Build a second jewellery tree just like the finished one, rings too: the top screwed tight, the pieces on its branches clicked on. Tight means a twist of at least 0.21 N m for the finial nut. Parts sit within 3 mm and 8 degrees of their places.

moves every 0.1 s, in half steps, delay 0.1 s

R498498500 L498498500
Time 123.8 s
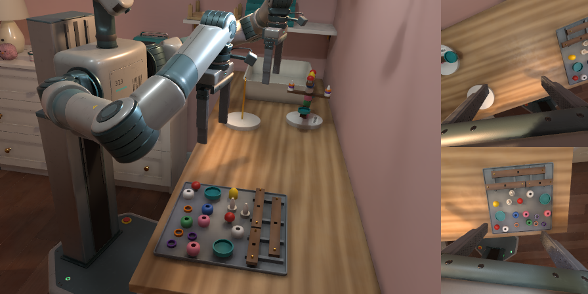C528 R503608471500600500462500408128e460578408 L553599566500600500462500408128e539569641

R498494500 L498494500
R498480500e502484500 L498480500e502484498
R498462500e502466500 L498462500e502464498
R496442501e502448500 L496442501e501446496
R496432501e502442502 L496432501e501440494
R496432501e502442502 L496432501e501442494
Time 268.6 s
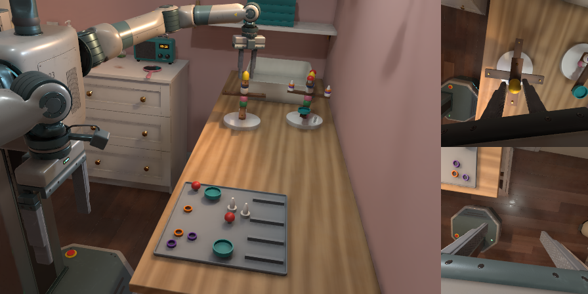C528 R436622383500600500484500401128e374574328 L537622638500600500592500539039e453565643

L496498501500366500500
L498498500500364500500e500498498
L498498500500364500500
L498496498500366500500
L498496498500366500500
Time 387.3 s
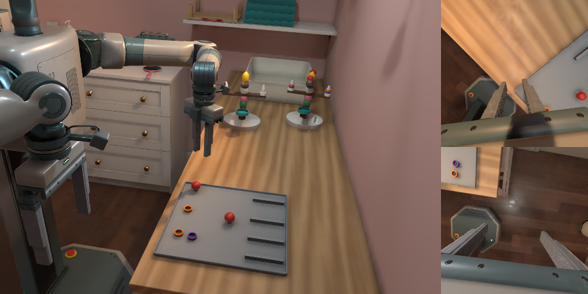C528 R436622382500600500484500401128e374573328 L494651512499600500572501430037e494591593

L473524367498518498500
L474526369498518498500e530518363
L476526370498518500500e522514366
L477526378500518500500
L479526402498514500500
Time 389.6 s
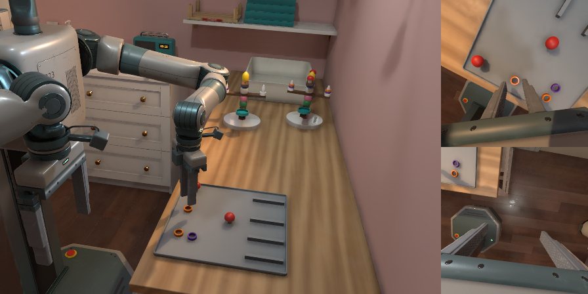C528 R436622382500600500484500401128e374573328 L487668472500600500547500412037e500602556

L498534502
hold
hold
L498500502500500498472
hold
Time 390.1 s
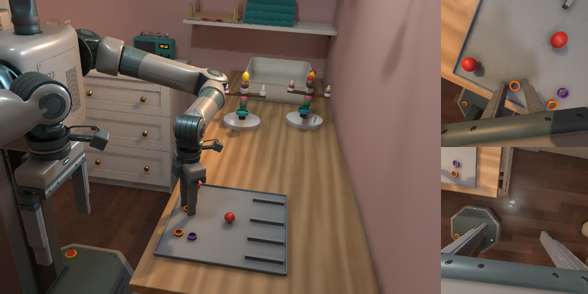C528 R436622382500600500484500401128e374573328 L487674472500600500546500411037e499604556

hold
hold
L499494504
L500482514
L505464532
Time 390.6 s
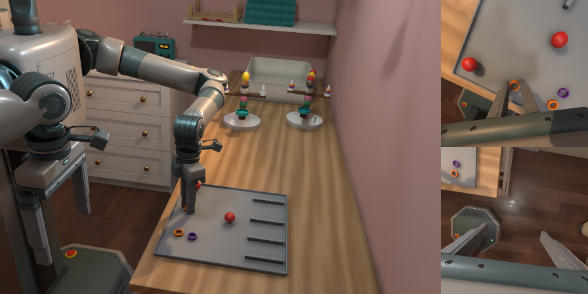C528 R436622382500600500484500401128e374573328 L487674473500600500546500411025e499604557

L511448565
L516438595
L518436619500500502500
L520438629
L520444632
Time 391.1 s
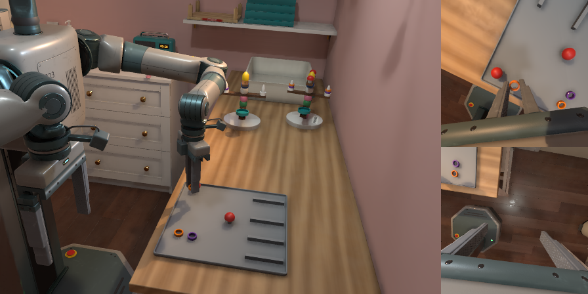C528 R436622382500600500484500401128e374573328 L491662491500600499546499411025e499596576

L521446634
L521450634
L523450636
L523452636
L523454638
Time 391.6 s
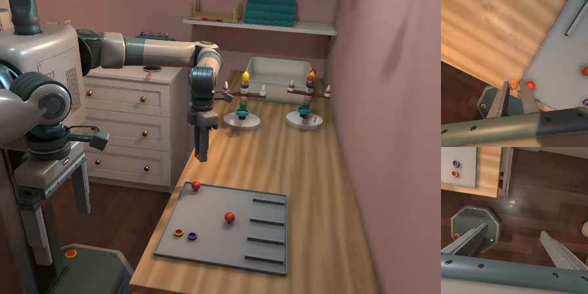C528 R436622382500600500484500401128e374573328 L495651519500600499546500411025e490588604

L521454638
L521456638e422466613
L521456638e418470603
L523458636e415468597
L523458638
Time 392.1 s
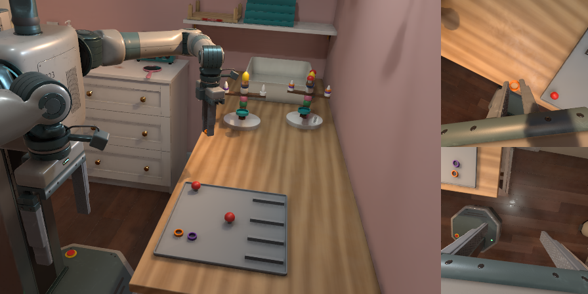C528 R436622382500600500484500401128e374573328 L500642548500600499546500411025e472582628

L523460638
L521460638
L521462638
L521462638
L523462638
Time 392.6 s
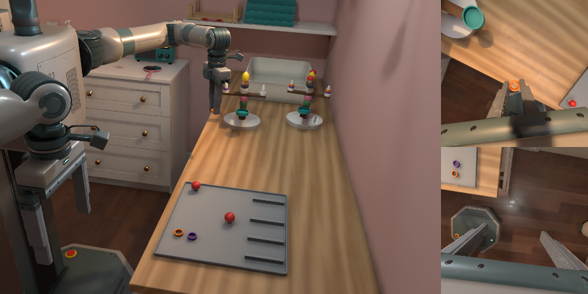C528 R436622383500600500484500401128e374573328 L506634577500600499546500411025e454579644

L523464638
L524466640
L522468640
L522470640e451490522
L522472640e462488517
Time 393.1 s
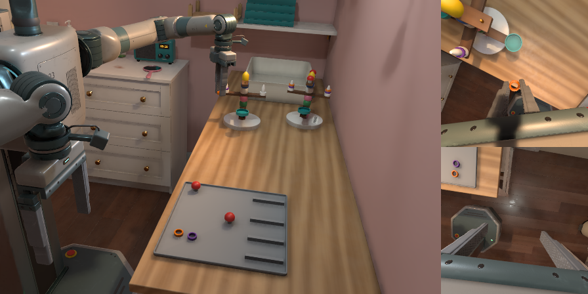C528 R436622383500600500484500401128e374573328 L511627606499600499546499411025e440577651

L524474640
L523480638
L522488632
L518500606
L513510575
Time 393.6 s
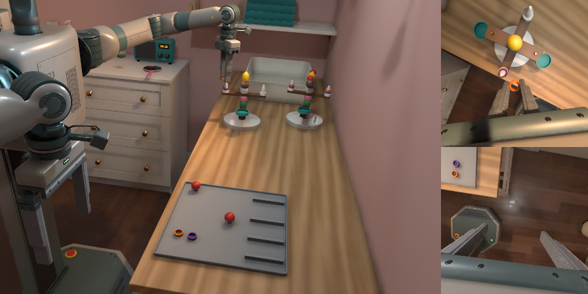C528 R436622383500600500484500401128e374573328 L516624635499600499546499411025e435576653

L505510542
hold
hold
hold
L500498498
hold
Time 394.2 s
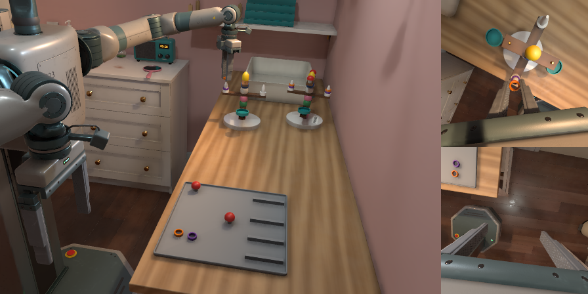C528 R436622383500600500484500401128e374573328 L516625640500600500546500411025e435576654

L499498496
L499498496
hold
hold
L498498498
hold
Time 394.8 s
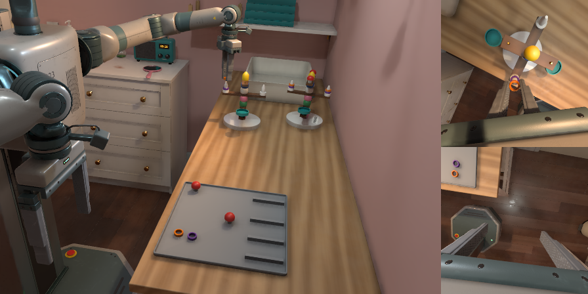C528 R436622383500600500484500401128e374573328 L517625639500600500546500411025e435576653

hold
L496508499
L496516499500500498500
L496528499
L496532499
L496534499
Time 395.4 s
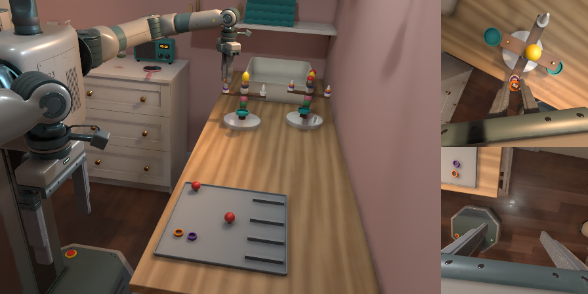C528 R436622383500600500484500401128e374573328 L516629639500600500547500411025e434577654

L498530498
L498520500
hold
hold
hold
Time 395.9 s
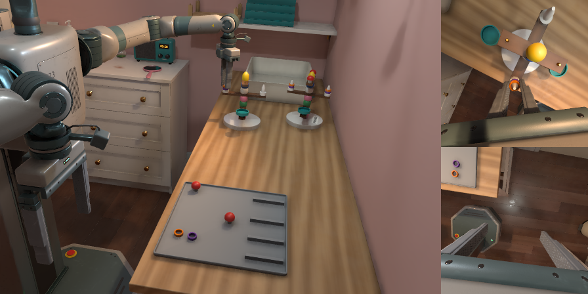C528 R436622383500600500484500401128e374573328 L516634639501600500546500411025e433578654

L498498498500500500514
L498498498500500500510
hold
hold
L498494498
L497476494
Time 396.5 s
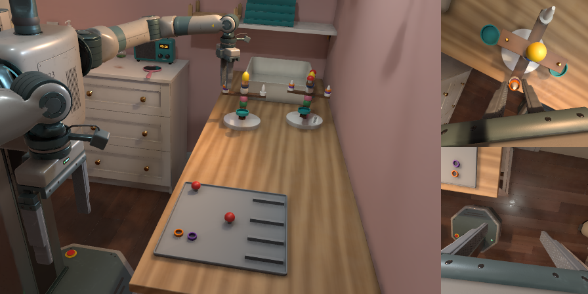C528 R436622383500600500484500401128e374573328 L516634639500600500546500411035e433578654

L495456485
L492438455500502500500
L489434421500504500500
L485442389
L483460373500506500500e534488484
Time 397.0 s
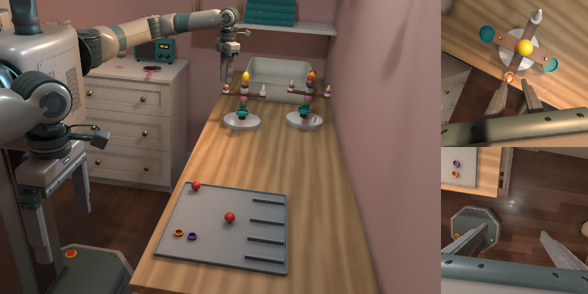C528 R436622383500600500484500401128e374573328 L515624631501600500545500411035e436576653

L481476365
L479490362500506502500
L478498360498506502500
L480506359498506502500
L480510359498506500500e565496463
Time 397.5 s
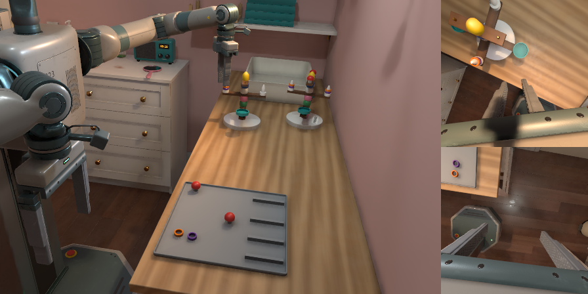C528 R436622383500600500484500401128e374573328 L512620603501600501542500409035e445575649

L480514359
L478516360498506500500
L481518361
L481520361498506500500
L481522363498506500500
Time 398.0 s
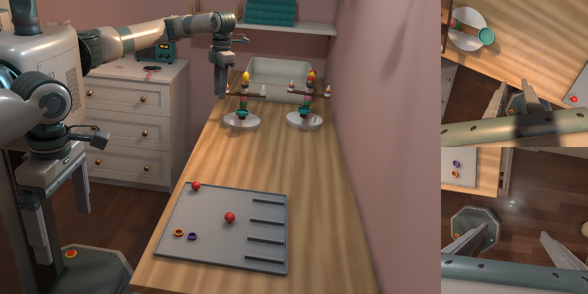C528 R436622383500600500484500401128e374573328 L508623576501600501539500408035e458575641

L481524363498506500500e583502427
L481526363498506500500
L481526363
L479528364498506500500
L479530366
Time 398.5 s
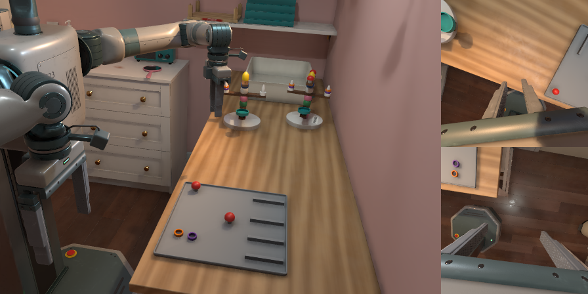C528 R436622382500600500484500401128e374573328 L505629544501600501535500406035e479576621

L479532366498506500500e577514390
L481532365e570512385
L481532365498506500500
L481532365498506500500
L482534367
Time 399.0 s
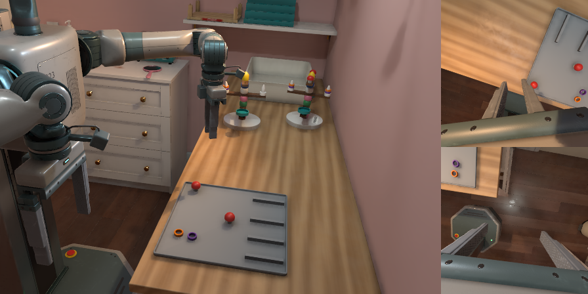C528 R436622382500600500484500401128e374573328 L501636515500600500531500405035e494579596

L482534367500506498500
L482536369
L482536369498506498500
L480538370
L480538368498506500500
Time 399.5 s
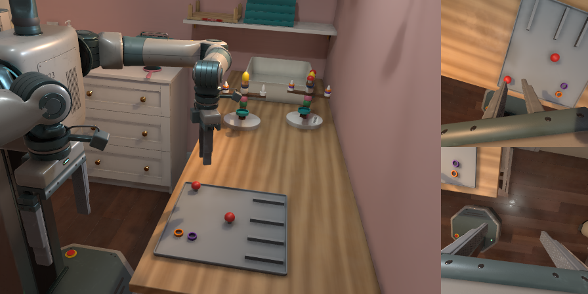C528 R436622382500600500484500401128e374573328 L498644487500600501528501404035e502585568

L480540370
L482542369498506498500
L482544371498506498500
L483544373498506498500
L484542381
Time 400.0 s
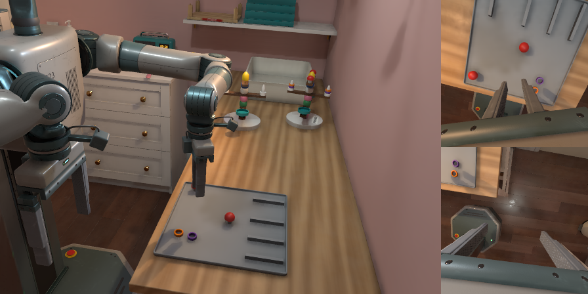C528 R436622382500600500484500401128e374573328 L494653459500600501524501403035e501590540

L486538405498504498500
L490530431
L494518463
hold
hold
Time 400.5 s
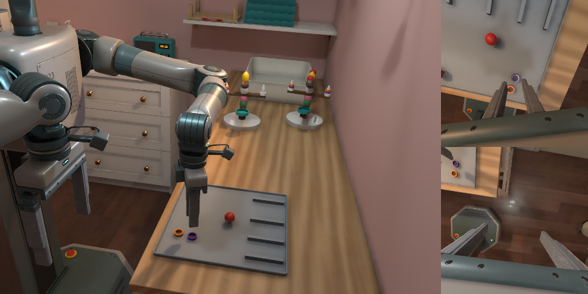C528 R436622382500600500484500401128e374573328 L492660442500600500522500402035e498593526

hold
hold
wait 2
L499498504
L499498506
hold
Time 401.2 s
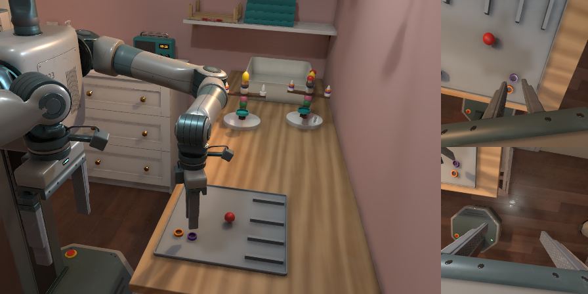C528 R436622382500600500484500401128e374573328 L492660442500600500522500402035e498593527

hold
hold
L498512502
L498528502
L499552504
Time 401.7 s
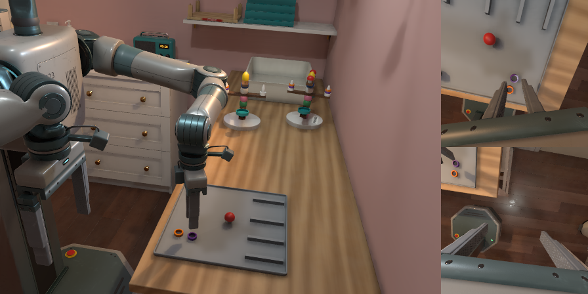C528 R436622382500600500484500401128e374573328 L492662442500600500522500402035e498594527

L498564502
L500560502500500500500
L498546502
L498526502
hold
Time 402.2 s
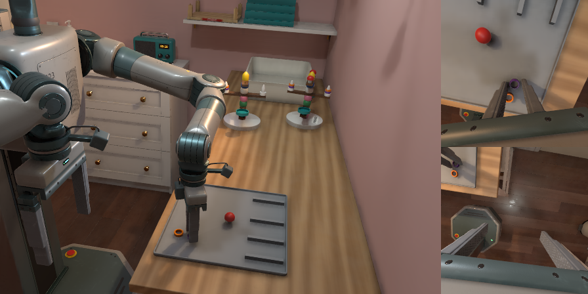C528 R436622382500600500484500401128e374573328 L492673442500600500522500402035e497600527

hold
L498498502500500500475
hold
hold
hold
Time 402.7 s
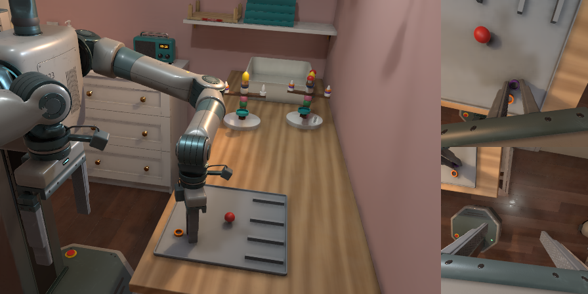C528 R436622382500600500484500401128e374573328 L492674442500600500522500402025e497601527

L501496504
L505488517
L511476539500498500500
L522464571500494500500
L531456598500492500500
L538454617500490500500
L539454625500490502500
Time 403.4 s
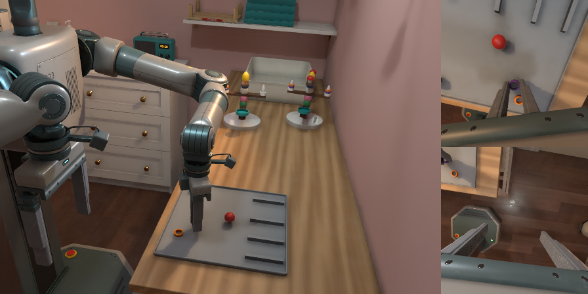C528 R436622382500600500484500401128e374573328 L496668454501600500525500403025e500597542

L540456629500490502500
L542456629500490502500
L542456631502490500500
L542458631502490500500
L542458631502490500500
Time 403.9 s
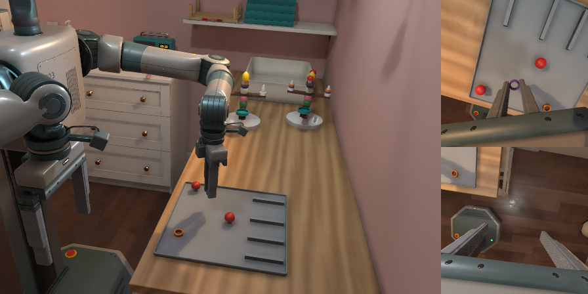C528 R436622382500600500484500401128e374573328 L505659481500600500532500405025e501591569

L542460631500490502500
L542460631500490500500
L542462631500490500500
L540462631502490500500
L542462631502490500500
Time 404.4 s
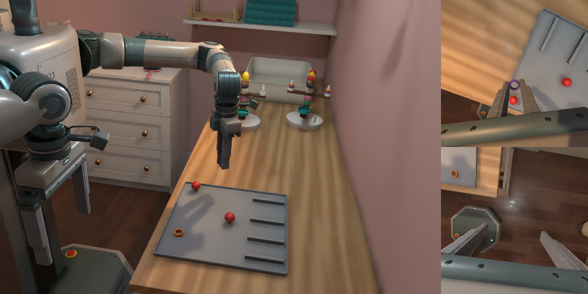C528 R436622382500600500484500401128e374573328 L513652505500600499538499408025e496587589

L542462631502490500500e455472597
L542462631500490500500e454472589
L543462633500490500500
L541464633500490500500
L543464633502490500500
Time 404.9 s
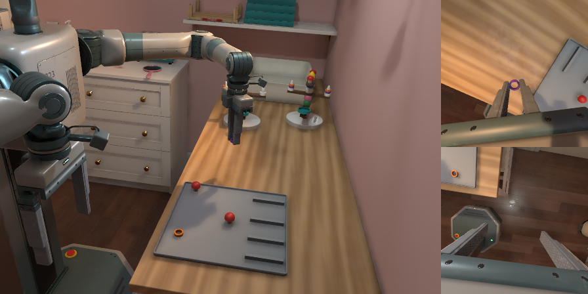C528 R436622382500600500484500401128e374573328 L523643536500600499545499411025e484581614

L542464631502490500500
L542464631502490500500
L542466631500490500500
L542466631500490500500
L542466631500490500500
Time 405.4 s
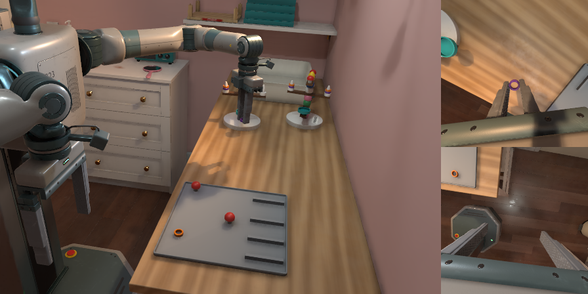C528 R436622382500600500484500401128e374573328 L533636563500600499552500414025e474578626

L542466631502490500500
L543468633502488498500e472482527
L543470633502488498500
L543470633502490498500
L542470631502490500500
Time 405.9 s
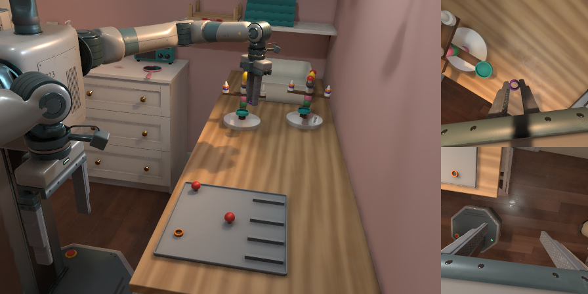C528 R436622383500600500484500401128e374573328 L542630591500600499558499419025e468575632

L542472631502490500500
L542474631502490500500
L543476633504490497500
L542480631504490497500
L541486623504490497500
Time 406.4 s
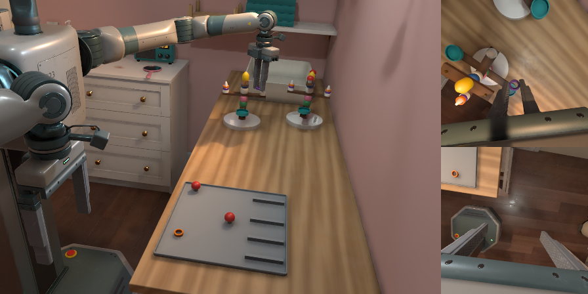C528 R436622383500600500484500401128e374573328 L551624619499600499564500423025e469572631

L533498598502492500500
L524508569
L513510538
L505506517504498497500
hold
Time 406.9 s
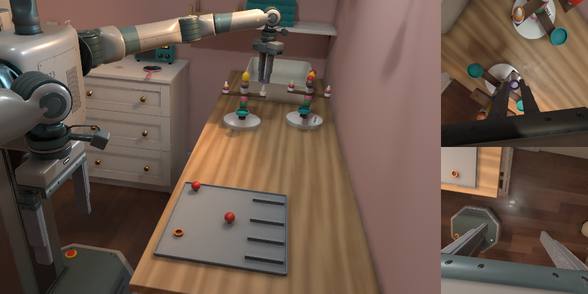C528 R436622383500600500484500401128e374573328 L557625636499600499567500426025e474571627

hold
hold
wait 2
L498496498
L497496496
hold
